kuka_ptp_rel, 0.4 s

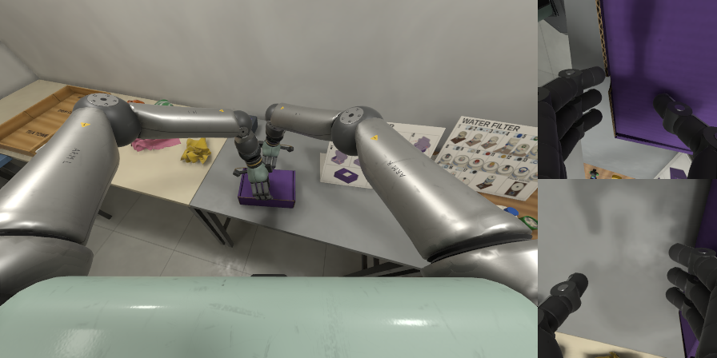R joints 84 -5 -123 42 -49 15 -30, 693 5 884, 18 13 -98, -98 5 -17, 74, tips 0 -47 145, 23 45 147, 0 45 147, -23 45 147. L joints 87 17 -112 84 -57 18 -28, 496 12 917, -23 -27 -94, 97 -14 -19, 48, tips 0 34 144, 23 -28 146, 0 -32 147, -23 -31 147. Torso joints 837. Base. Head 0 56. Camera 128 0 1552, 56 0 -83, 0 -100 0

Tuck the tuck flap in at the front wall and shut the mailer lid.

R: PTP_REL {A1 -0.04, A2 -0.09, A3 -0.06, A4 -0.19, A5 0.00, A6 0.11, A7 -0.04}
R: GRIP(74.0)
L: PTP_REL {A1 0.65, A2 1.01, A3 0.37, A4 1.60, A5 -0.10, A6 -0.72, A7 0.40}
L: GRIP(45.0)
L: SET_thumb({thumb_x 0.0, thumb_y -2.0, thumb_z 0.0})
L: SET_index({index_x 0.0, index_y 1.7, index_z 0.3})
L: SET_middle({middle_x 0.0, middle_y 1.7, middle_z 0.0})
L: SET_ring({ring_x 0.0, ring_y 1.5, ring_z 0.0})
